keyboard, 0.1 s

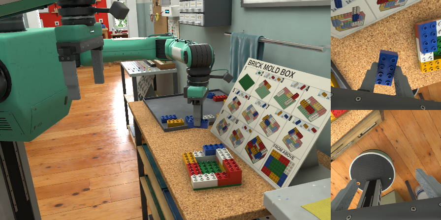R -167 145 585, 0 100 0, -18 0 -98, 110. L 91 354 891, -1 100 1, -30 1 -95, 30. Base. Camera 451, -2 33 94, 100 5 0

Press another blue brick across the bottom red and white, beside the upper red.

L> d1 r1 s23 q2 x30
